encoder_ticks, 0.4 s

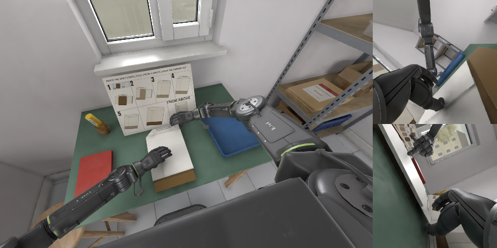R joints 67 24 -124 42 25 62 24, 572 -92 25, 32 59 -74, -21 81 55, 39, tips 11 14 104, 18 65 105, 3 66 105, -10 66 102, -23 68 92. L joints 19 43 -66 105 -23 11 46, 386 -3 44, 37 -59 -71, -14 73 -67, 35, tips 12 -17 104, 18 -65 105, 3 -66 105, -11 -66 102, -23 -68 92. Torso joints 732. Base. Camera 123 -21 633, 57 -17 -80, -28 -96 0
2812,2317,641,2527,2335,2750,2324,39,11,14,104,18,65,105,3,66,105,-10,66,102,-23,68,92,2265,2541,1298,3244,1787,2171,2566,35,12,-17,104,18,-65,105,3,-66,105,-11,-66,102,-23,-68,92,732,0,0,2048

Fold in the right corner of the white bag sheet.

2840,2333,646,2598,2332,2701,2325,40,13,14,105,18,66,105,3,66,105,-10,66,102,-23,68,92,2258,2536,1301,3233,1788,2178,2563,62,22,7,101,18,-65,105,3,-65,105,-11,-66,102,-23,-68,92,731,0,0,2048
